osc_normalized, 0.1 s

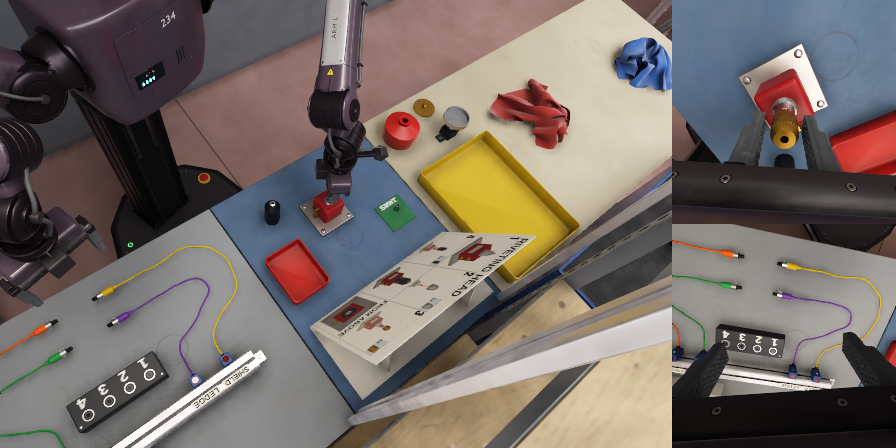R 328 -394 300, 0 0 -100, 0 100 0, 110. L 512 102 115, 0 1 -100, 68 -73 -1, 35. Base. Camera 745 -398 1061, -16 41 -90, 79 60 13

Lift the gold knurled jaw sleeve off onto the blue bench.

[0.000, 0.000, 0.000, 0.000, 0.000, 0.000, -1.00, 0.000, 0.000, 0.000, 0.000, 0.001, -0.356, 0.37, 0.000, 0.000, 0.000]
